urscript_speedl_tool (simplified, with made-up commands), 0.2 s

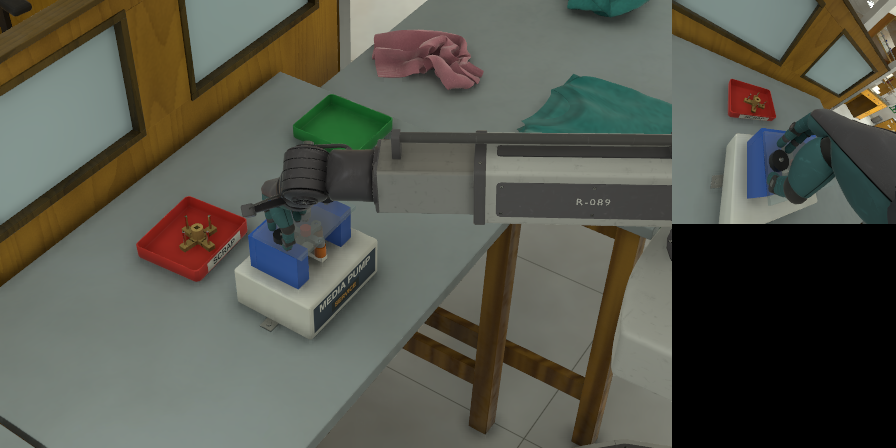R -109 1162 1256, 1 100 -1, -34 1 94, 37, tips 15 21 122, 24 73 123, 6 74 123, -8 31 77, -18 32 67. Base. Camera 1337, -1 67 74, 100 2 0

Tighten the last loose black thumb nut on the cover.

speedl(in_tool([0.001, -0.004, 0.000, -0.02, -0.03, -1.76]), a=5)
rq_move(161)
set_thumb([0.001, 0.013, 0.000])
set_index([0.000, -0.007, 0.000])
set_middle([0.000, -0.015, 0.000])
set_ring([0.000, 0.000, 0.005])
set_little([-0.002, 0.000, 0.017])
set_base([0.000, 0.000, 0.00])
